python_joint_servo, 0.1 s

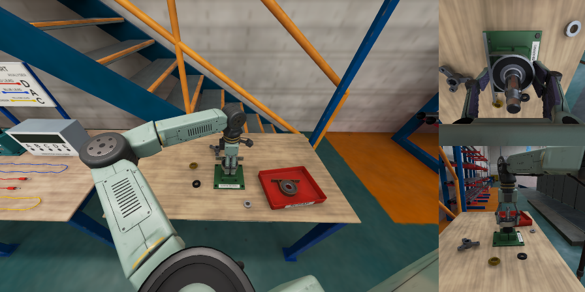R joints -28 98 87 113 81 90 27, 625 -217 96, 0 0 -100, -93 36 0, 77. Torso joints 591. Base. Camera 235 -28 602, 69 -25 -68, -34 -94 0
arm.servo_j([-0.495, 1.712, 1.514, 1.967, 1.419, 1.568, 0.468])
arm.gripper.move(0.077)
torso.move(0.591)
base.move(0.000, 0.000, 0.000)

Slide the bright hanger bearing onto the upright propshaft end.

arm.servo_j([-0.494, 1.711, 1.515, 1.966, 1.420, 1.568, 0.469])
arm.gripper.move(0.092)
